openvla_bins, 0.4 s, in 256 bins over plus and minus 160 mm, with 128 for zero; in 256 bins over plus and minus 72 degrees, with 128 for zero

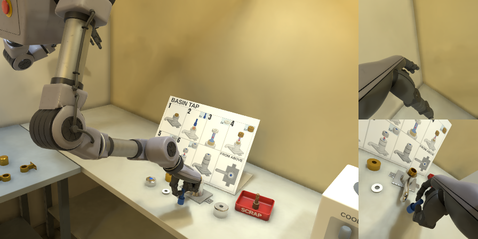R 14 249 1045, -8 93 36, 84 -13 53, 0, tips 15 34 108, 22 55 109, 5 43 66, -12 41 58, -27 38 53. L -409 -385 1600, 36 76 54, 29 45 -84, 96, tips 15 12 123, 26 -105 124, 5 -106 125, -16 -106 122, -40 -102 103. Base. Camera 671, 8 -93 -36

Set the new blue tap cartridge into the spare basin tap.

132 99 119 128 128 128 0 128 128 128 128 128 128 128 128 126 128 129 127 128 129 126 128 128 128 128 128 128 255 128 128 128 128 128 128 128 128 128 128 128 128 128 128 128 128 128 128
